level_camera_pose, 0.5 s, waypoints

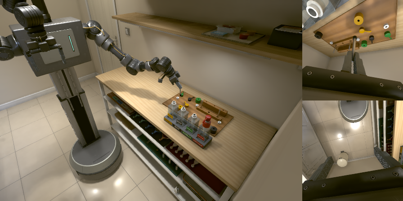R -488 309 695, 0 100 0, 75 0 66, 110. L 190 591 919, 56 83 2, -3 -1 100, 7. Base. Camera 819, -1 61 79, 100 2 0
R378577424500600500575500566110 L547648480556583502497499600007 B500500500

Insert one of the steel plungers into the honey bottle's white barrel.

L535638454542591500500500600000
